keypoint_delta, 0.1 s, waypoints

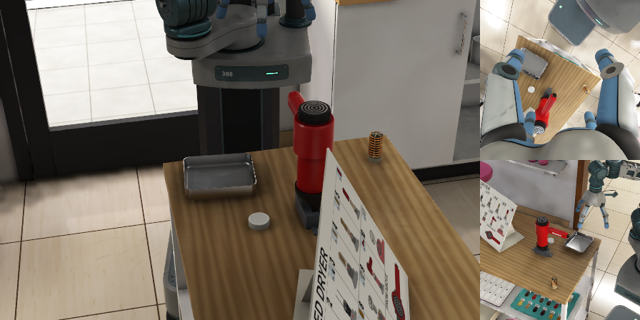R 38 565 1457, 0 100 0, 99 0 -11, 160, tips 0 -92 158, 92 0 158, 0 92 158, -92 0 158. Base. Camera 901, -1 53 84, 100 3 0

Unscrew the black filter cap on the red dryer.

R519499456559500579440500423t500517499i484500499m500484499r516500499 B500500500
